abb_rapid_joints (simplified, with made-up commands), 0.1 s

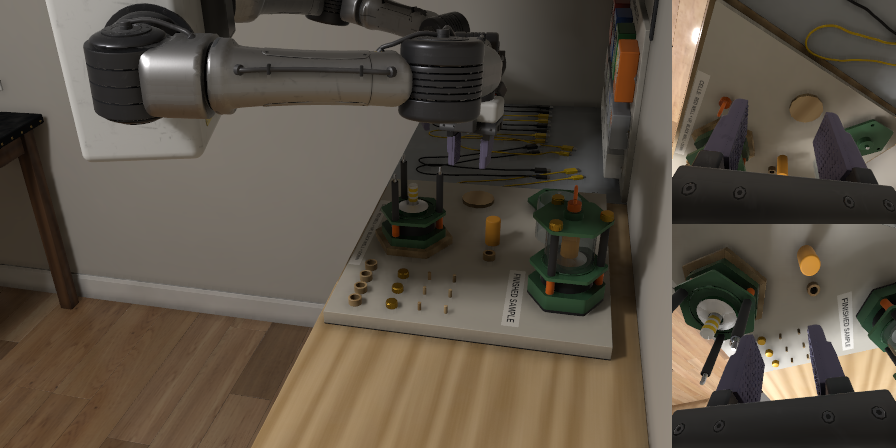R joints 87 5 -101 85 89 -84 13, 491 61 199, -3 -8 -100, 93 -38 0, 42. L joints 64 58 -75 112 75 -87 -31, 467 300 174, 0 0 -100, 99 12 0, 61. Torso joints 531. Base. Camera 339 -1117 728, -6 87 -48, 100 4 -6
T_ROB_R: MoveAbsJ [87.4,4.7,-101.0,85.2,89.2,-83.6,12.9], v10, fine, tool0;
T_ROB_R: g_MoveTo 42.2;
T_ROB_L: MoveAbsJ [63.9,58.4,-75.4,111.7,74.7,-87.5,-31.2], v10, fine, tool0;
T_ROB_L: g_MoveTo 61.0;
Set_torso [531.3];
Set_base [0.0,0.0,0.0];

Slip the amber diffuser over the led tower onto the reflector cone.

T_ROB_R: MoveAbsJ [83.1,3.9,-101.3,77.2,86.0,-78.7,8.5], v400, fine, tool0;
Set_base [0.0,-0.1,0.0];
